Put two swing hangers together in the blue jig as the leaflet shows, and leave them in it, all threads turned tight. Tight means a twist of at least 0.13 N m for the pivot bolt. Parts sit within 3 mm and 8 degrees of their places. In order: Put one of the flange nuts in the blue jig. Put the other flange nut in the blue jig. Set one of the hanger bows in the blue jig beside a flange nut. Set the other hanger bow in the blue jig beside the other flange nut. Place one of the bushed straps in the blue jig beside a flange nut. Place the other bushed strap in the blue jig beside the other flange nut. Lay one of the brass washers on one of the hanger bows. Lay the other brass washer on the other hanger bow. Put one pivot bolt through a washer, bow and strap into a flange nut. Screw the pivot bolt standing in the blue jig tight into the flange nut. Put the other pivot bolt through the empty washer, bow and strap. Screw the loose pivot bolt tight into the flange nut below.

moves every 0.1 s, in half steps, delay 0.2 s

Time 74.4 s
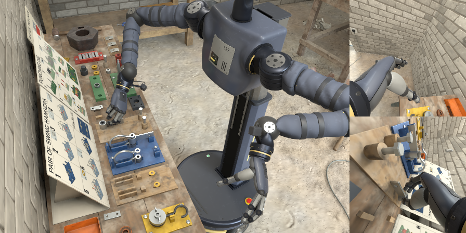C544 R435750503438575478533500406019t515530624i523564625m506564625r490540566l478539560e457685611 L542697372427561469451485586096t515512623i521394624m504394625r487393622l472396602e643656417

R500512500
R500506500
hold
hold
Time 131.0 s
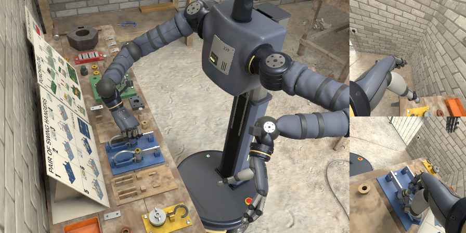C544 R461743475500600500582500442014t517527606i517567607m506544573r490540564l478539559e455703562 L542697373427561469451485586096t515512623i521394624m504394625r487393622l472396602e643657417

R501500502502468499500
hold
hold
hold
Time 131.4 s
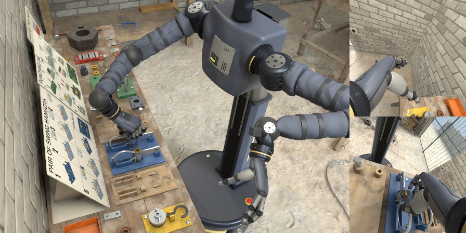C544 R462743475500600500600500492014t517527606i517568607m506544574r490540566l478540559e456698548 L542697372427561469451484586096t515512623i521394624m504394625r487393622l472396602e643657417

Rl500499501
Rt500505500i500495500
hold
R500500500
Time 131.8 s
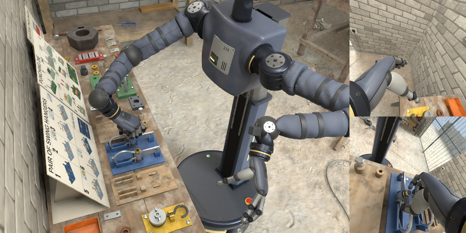C544 R462743475500600500600500492014t517527606i517568607m506544574r490540566l478539559e456698548 L542697373427561469451485586096t515512623i521394624m504394625r487393622l472396602e643657417

R500500500500502500500i500495500
R500500500501508502500t500497500
R500500500500520500500t500496500i500495500
R500500500498542501500t500500499i500499499
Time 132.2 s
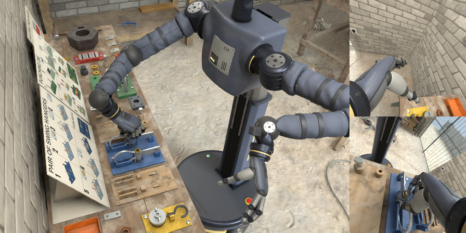C544 R462743475500600500600500492007t517531607i518562608m506544574r490540566l478539560e456698548 L542697373427561469451485586096t515512623i521394624m504394625r487393622l472396602e643657417

R497500500498574501500t501505498i501497498m500500498r500500498l501501498
R497500502500600500500t501508497i501495496m500500497r500500497
R495498504500610500500i501494497m500500497r500500497l501501497
R497498502498610501500t501507498i501492497m500500497r500500497
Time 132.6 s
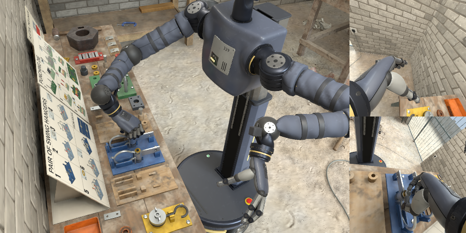C544 R462743475499600501592501461007t517530606i518560607m506544574r490540566l478539560e456702556 L542697372427561469451484586096t515512623i521394624m504394625r487393622l472396602e643657417

R500498500497608500500m500500497r500500497l501500498e516530571
R501500502497608500500m500500497r500500497l500500498e529542548
R500500503498608501500m500500497r500500497l500500498
R500500503498608501500
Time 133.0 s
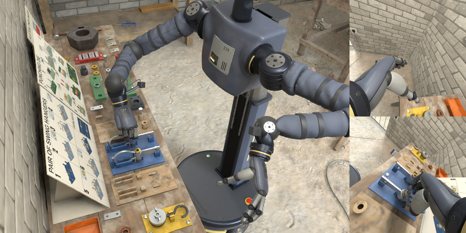C544 R461743475500600501536501407005t518532606i518559608m506544569r490540562l479540556e457708574 L542696372427561469451485586096t515512623i521394624m504394625r487393622l472396602e643656417

R500500500498608501500m500500497r500501497l500501498
R500500500500600503500
R500498500500562503500t500506497m500500497r500501498l500501498
R500498500501524502500
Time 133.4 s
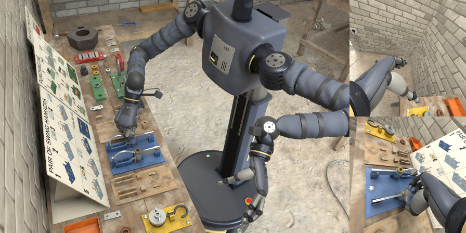C544 R461743476501600500459500409004t518532606i518560608m506544566r490540559l479540554e464717575 L542696373427561469451485586096t515512623i521394624m504394625r487393622l472396602e643656417

Rm500501498r499501499l500501498
hold
Rt500504498i501494497r500501499
R500500500500496500500t500501499i500498499m500499501r501500500l500500501
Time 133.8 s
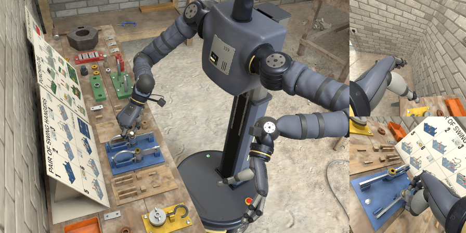C544 R461743476500600500435500424005t517532606i518560608m506544563r490541557l478541552e467720571 L542697372427561469451484586096t515512623i521394624m504394625r487393622l472396602e643656417

R500500500500492500500t500499500i500501500r501499501l500499501
R498500501500480500500t500497501i500502500
R500500500500462500500t500496502i500503500
R500500500502430499500t500495501i500505500
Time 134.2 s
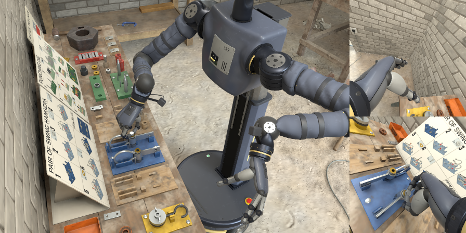C544 R461743476500600500437500422005t518532607i518561608m506544563r491542557l478541552e467720571 L542697372427561469451484586096t515512623i521394624m504394625r487393622l472396602e643656417

R499500498502404499500t499497499i499505499m500500505r499499504l501499504
R499500498500394500500m500500506l501499503
R500500497499394498500t500500499m500500506
R502498499499394498500m500500506r500500502l501498503e480472467
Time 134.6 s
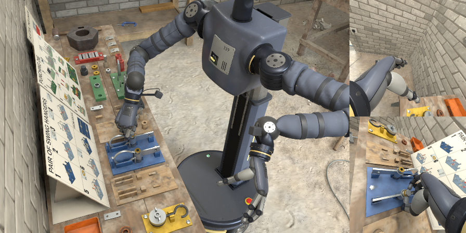C544 R461743476500600501480501402013t517527608i518566608m506544565r491541558l478540553e462714576 L542697373427561469451485586096t515512623i521394624m504394625r487393622l472396602e643656417

R502498499500394497500r500500502
R503500498500392497500m500500503r500500502
R503500498500390497500r500500502l500500501
R504500499500390497500r500500502
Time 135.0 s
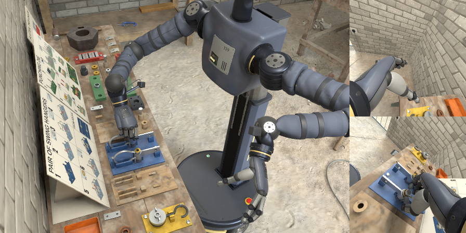C544 R461743475499600501554501416014t517527607i517567607m506543573r490540562l479538557e457707570 L542697373427561469451485586096t515512623i521394624m504394625r487393622l472396602e643656417

R503498500500394500500r500500502l500501501
R503498500500430500500
R500498500503472500500l500501501
R500500503
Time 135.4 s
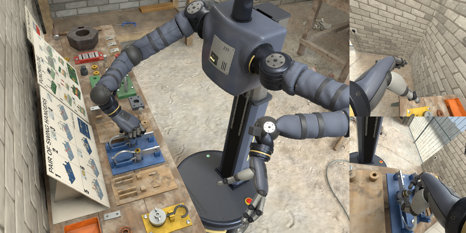C544 R461743475500600500598500480014t517527607i517567607m506543574r490540565l479538558e456700551 L542697372427561469451485586096t515512623i521394624m504394625r487393622l472396602e643656417

Rl500500501
Rt500503500i500497500
Rt500505500i500495500
hold
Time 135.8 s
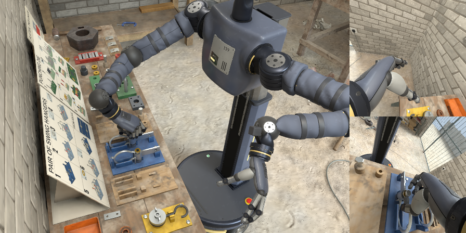C544 R462743475500600501600500493014t517527607i517567607m506543574r490540566l479539559e457699547 L542696373427561469451485586096t515512623i521394624m504394625r487393622l472396602e643656417

Ri500495500
Ri500495500
Rt500497500i501495500
Rt500499499i500499499
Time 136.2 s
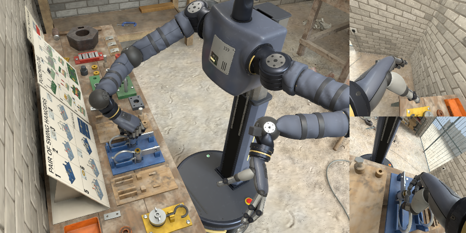C544 R462743475500600501600500493007t517531607i518562608m506543574r490540566l479539560e457699547 L542697372427561469451484586096t515512623i521394624m504394625r487393622l472396602e643656417

R500502500498502501500t501503498i501497498m500500499r500501499l500500498
R500502500497504500500t501507497i501495497m500500497r500500497l501500497
R498500501499514498500i501494497
R498500501500526500500t500507498i501492497m500500497r500500497l501501497
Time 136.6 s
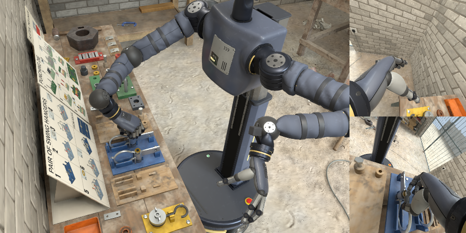C544 R462743475499600500600501492006t517530606i518560607m506543574r490540565l478539559e457699548 L542697372427561469451484586096t515512623i521394624m504394625r487393622l472396602e643656417

R498500501500558500500m500500497r500500497
R498500501500592500500m500500497l500500498
R497500502500608500500m500500497r500500497l500500498e497528598
R497502502500612500500m500500497l500500498
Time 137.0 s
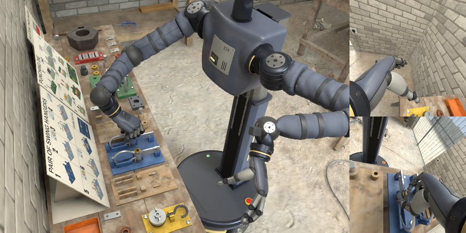C544 R462743475499600500595501469004t517532606i518559607m506543570r490540561l479540555e456702554 L542697372427561469451484586096t515512623i521394624m504394625r487393622l472396602e643656417

R497502502497610500500
R500502503497608500500m500500497r500501498l500501498e528544559
R500502503498608501500
R498502501500608500500e536548510
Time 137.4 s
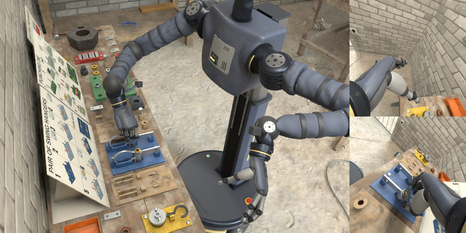C544 R461743475500600501544501410004t517533606i518559608m506543566r490540559l479540553e457707572 L542696373427561469451485586096t515512623i521394624m504394625r487393622l472396602e643656417

R498502501500608500500t501506497m500501499r500501499l500501499
R501502502498610501500
R500500503500582503500
R500500500501536502500m500501499r499501499
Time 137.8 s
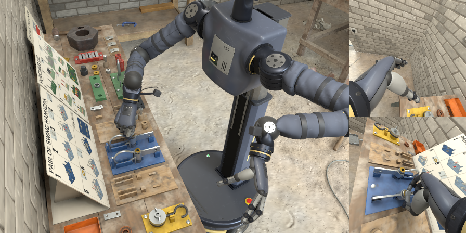C544 R461743476501600500467500406004t517533606i518559608m506544564r490541557l478541551e465717576 L542697373427561469451485586096t515512623i521394624m504394625r487393622l472396602e643656417

hold
hold
hold
hold
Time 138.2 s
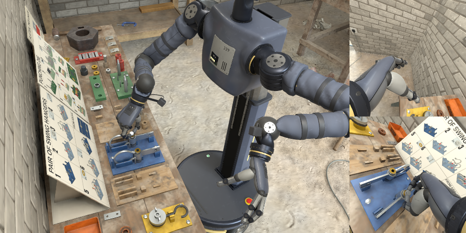C544 R461743476500600500435500424005t517533606i518559608m506545562r490542556l478542551e469722571 L542697372427561469451484586096t515512623i521394624m504394625r487393622l472396602e643656417

Rt501504498i501494497
R500500500500494500500t500501500i500499500
R500500500500482500500t500499500i500501500
R498500501500466500500t500497500i500502500
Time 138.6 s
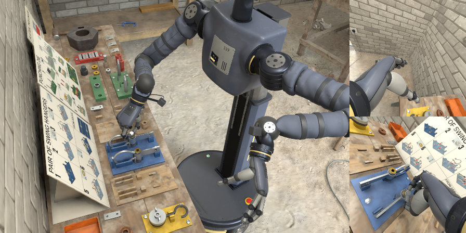C544 R461743476500600500436500423005t517533606i518559608m506545562r490542556l478542551e469722571 L542697372427561469451484586096t515512623i521394624m504394625r487393622l472396602e643656417

R499502498502434499500t500496501i500503499
R499502498502406499500t499495500i499506499m500500501r500500501l500500501
R500500500500394500500m500499505r500500503l500499504
R500498500499394498500t500499499m500498507r500499503l500499503
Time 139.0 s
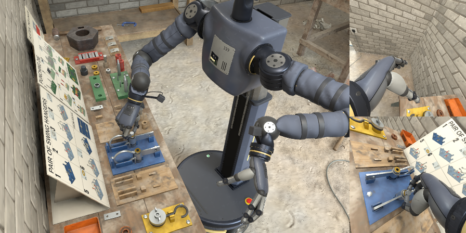C544 R461744476500600501459501409009t518530607i518562608m506545562r490542556l478542551e465718574 L542697372427561469451484586096t515512623i521394624m504394625r487393622l472396602e643656417

R500498497499392498500m500498508r500498507l501498505
R502498496499390498500m500500506r500499505l501500503
R505500496500388497500m500500504l500500503
R503500498500388497500r500500502l500500502
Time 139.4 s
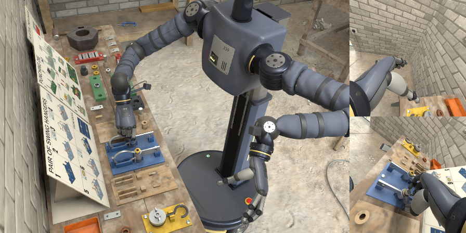C544 R461744476499600501535501407013t517527606i517567607m506543569r490541560l478540555e458709574 L542696373427561469451485586096t515512623i521394624m504394625r487393622l472396602e643656417

R503498498500390497500m500500502r500500502
R503498500502394499500
R503498500500430500500r500500501l501500501
R503498500500472500500
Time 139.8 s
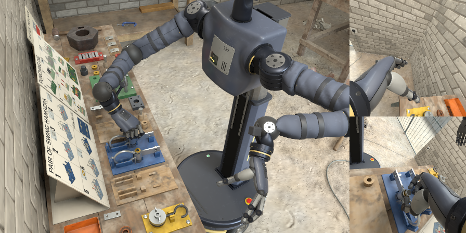C544 R461744475500600500592500462013t517527606i517567607m506543574r490540565l478540558e456702556 L542697372427561469451485586096t515512623i521394624m504394625r487393622l472396602e643656417

Rl501499501
hold
R498502501
hold
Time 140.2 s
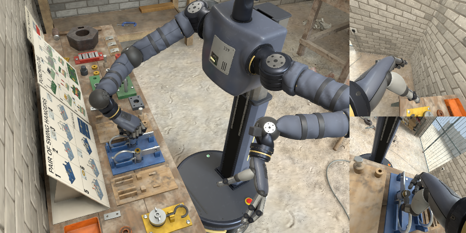C544 R462743475500600499600500493013t517527606i517567607m506543574r490540566l479539559e457699548 L542697372427561469451484586096t515512623i521394624m504394625r487393622l472396602e643656417

Rt500505500i500495500
hold
R500500500501502502500i500495500
Ri500495500
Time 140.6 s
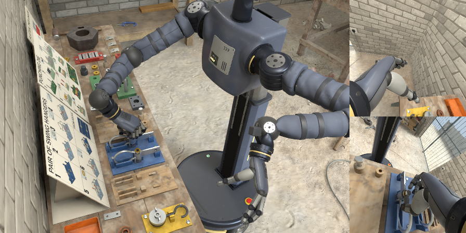C544 R462744475500600500600500492012t517528606i517566608m506543574r490540566l479539560e457699548 L542697372427561469451484586096t515512623i521394624m504394625r487393622l472396602e643656417

R500500500500508500500t500497500i501495500
R500500500500520500500t500497500i500499500
R498500501500544500500t500501499i500498499m500500499r500500499l500500499
R497500502500578500500t501506498i501496497m500500497r500500497l500500498
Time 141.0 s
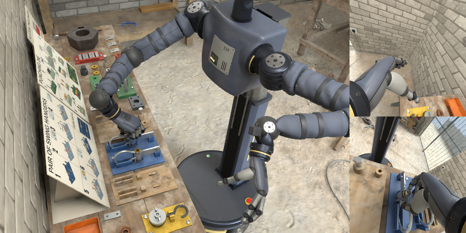C544 R462743475500600500599500490006t517531606i518561608m506543574r490540566l479539560e457700548 L542697372427561469451484586096t515512623i521394624m504394625r487393622l472396602e643656417

R497500502500602500500t501507497i501494496l501500497
R497500502498610501500m500500497r500500497
R497498502498612501500t501507497i501493497m500500497r500500497l501501497
R500498503497610500500m500500497
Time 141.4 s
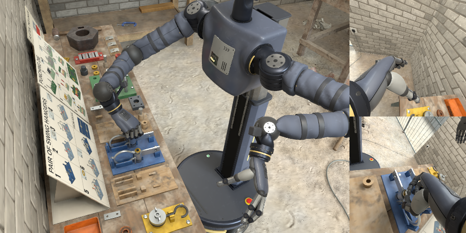C544 R461744475499600502581501442005t517532606i518560607m507543572r490540564l479539558e457705561 L542697372427561469451484586096t515512623i521394624m504394625r487393622l472396602e643656417

R501498502497608500500t500506498m500500497r500500497l500500498e531544547
R501498502498608501500i501492497m500500497r500501497l500500498e543556520
R501500502500610503500
R498500501500612503500m500500497r500501497l500501498
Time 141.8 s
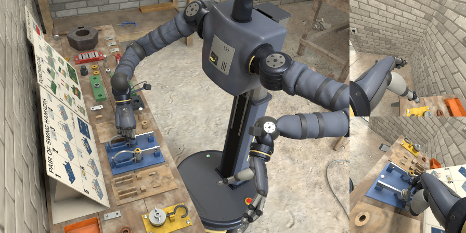C544 R461744475500600501514501401004t518533606i518560607m507543568r490540560l479540555e460712576 L542697372427561469451484586096t515512623i521394624m504394625r487393622l472396602e643656417

R498498501498596501500
R500498500498554501500
R500498500501518502500t501506497m500501498r500501499l500501499
hold
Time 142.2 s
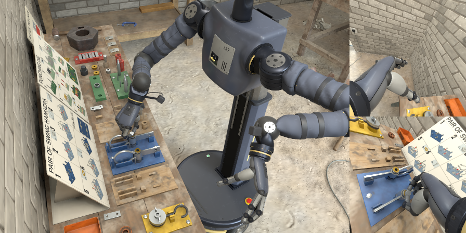C544 R461744476501600500441500419004t517533606i518560608m507544565r490541557l479540552e469722572 L542697372427561469451484586096t515512623i521394624m504394625r487393622l472396602e643656417

hold
R500500500501498502500t500504498i501495497
R500500500501494502500t500501500i500499500m500500501
R500498500500482500500t500499500i500501500
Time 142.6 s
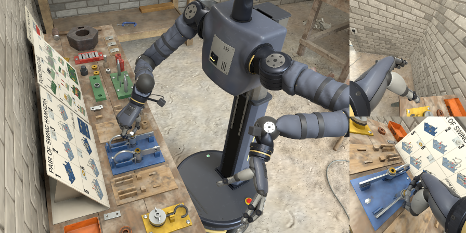C544 R461744476500600500435500424005t517533606i518560608m507544563r490542556l478541551e470723570 L542697373427561469451485586096t515512623i521394624m504394625r487393622l472396602e643656417

R500500500500464500500t500497501i500502500
R500502500500432500500t500496500i500503499
R500502500502404499500t499494499i499506499m500499502r500499502l500499501
R499500498500392497500t499497499m500499505l501498503
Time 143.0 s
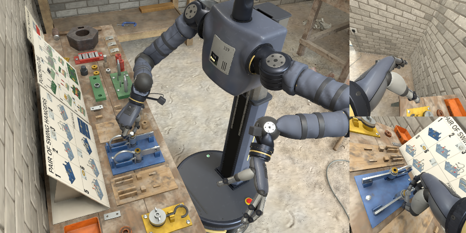C544 R461743476499600501446500416007t517531607i518562608m507544564r490542556l478541551e468721572 L542697372427561469451484586096t515512623i521394624m504394625r487393622l472396602e643656417

R499498498500390497500t500499500m500500506r500499506l501498505
R499498498499390498500m500500506r500499504
R502498499499390498500m500500505
R503500498500390497500r500500502l500500502
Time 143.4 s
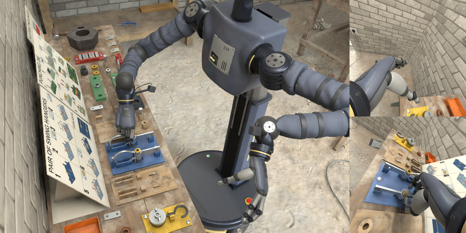C544 R461744475499600502518502402014t517526606i517567608m507544568r490541559l479539554e460711575 L542696373427561469451485586096t515512623i521394624m504394625r487393622l472396602e643656417

R503500498500388497500m500500502
R504498499500388497500r500500502l500500502
R504498499502396499500r500500502l500500502
R503498500502434499500
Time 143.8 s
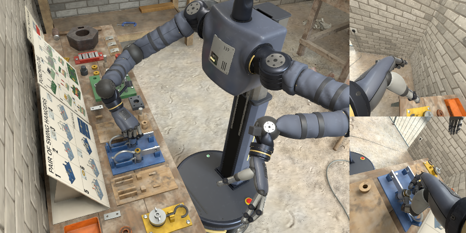C544 R461744475499600500584501446014t517527607i517568608m507543573r490540563l479539557e457705560 L542696373427561469451485586096t515512623i521394624m504394625r487393622l472396602e643656417

Rr500500502
hold
hold
hold
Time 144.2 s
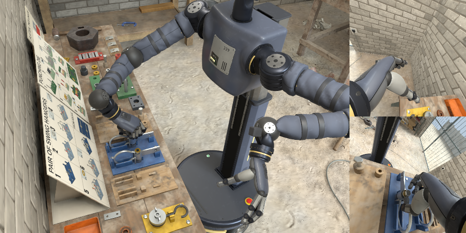C544 R462743475500600500600500492014t517527607i517568608m507543574r490540565l479539559e457700547 L542697372427561469451484586096t515512623i521394624m504394625r487393622l472396602e643656417

hold
R502500499t500505500i500495500
hold
Ri500495500
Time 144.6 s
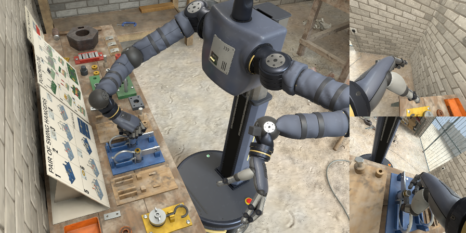C544 R462743475500600501600500492014t517527607i517568608m507543574r490540566l479539559e457700547 L542697372427561469451484586096t515512623i521394624m504394625r487393622l472396602e643656417

Ri500495500
Rt500496499i501495500
Ri500498500
Rt500501499i500499499r500500499
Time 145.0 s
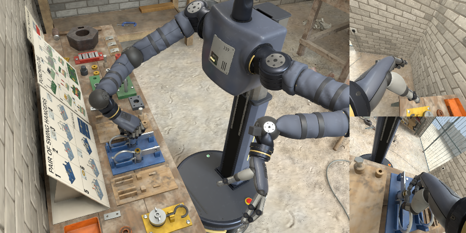C544 R462743475500600501600500492006t517531607i518562608m507543574r490540566l479539559e457700547 L542697373427561469451485586096t515512623i521394624m504394625r487393622l472396602e643656417

R500500500498504501500t501506498i501496497m500500497r500500497l500501498
R500500500498514501500t501509497i501494496l501500497
R498500501500528500500m500500497r500500497l501501497
R496500501500562500500t500507498i501492497m500500497r500500497l501501498
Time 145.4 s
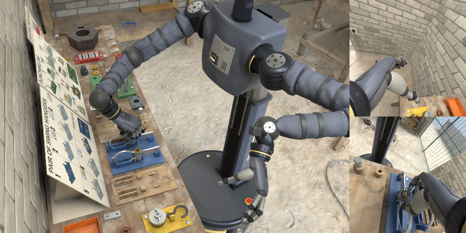C544 R462743475500600500600500491006t517530606i518560607m507543573r491540565l478539559e457700548 L542697372427561469451484586096t515512623i521394624m504394625r487393622l472396602e643656417

R496500501500594500500m500500497l500500498
R497500502498610501500m500500497r499500497l500500498
R498500504498612501500m500500497l500500498
R498500501498610501500t501506497m500500497r500501497l500501498
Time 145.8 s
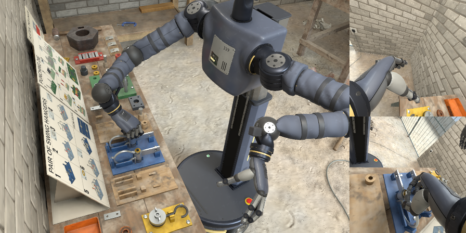C544 R461744475499600501587501450004t517532606i518559607m507544569r491540561l479540555e457704559 L542697372427561469451484586096t515512623i521394624m504394625r487393622l472396602e643656417

R498502501498608501500
R498502501497608500500m500500497r500501498l500501498
R500500503497608500500
R500500503500608500500
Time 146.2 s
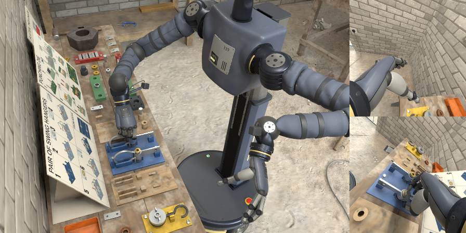C544 R461743475499600501523501403004t517533606i518560608m507544565r490541558l479541553e459710575 L542697373427561469451484586096t515512623i521394624m504394625r487393622l472396602e643656417

R500500500500608500500m500501499r500501499l500501499
R500500500498576501500
R500500500500534503500
hold
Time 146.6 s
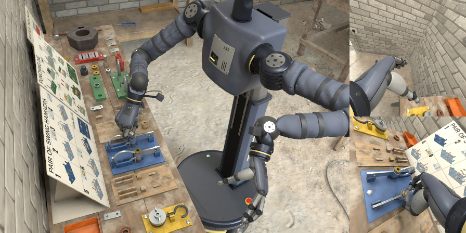C544 R461743476500600500447500415004t517533606i518560608m507544563r490541557l478542551e466719573 L542696373427561469451485586096t515512623i521394624m504394625r487393622l472396602e643656417

hold
hold
hold
R500500500502498499500t500503498i501495497r500501500
